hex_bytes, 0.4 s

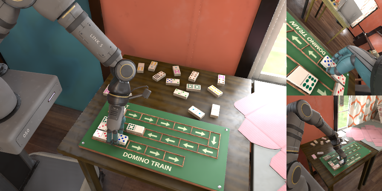R -89 589 401, 0 100 0, -34 0 -94, 23, tips 13 20 105, 17 55 106, 3 56 105. Base. Camera 637, -1 71 70, 100 2 0

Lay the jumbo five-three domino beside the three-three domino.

7F980287C7FF801845E5B800800800800800800800800800800800800
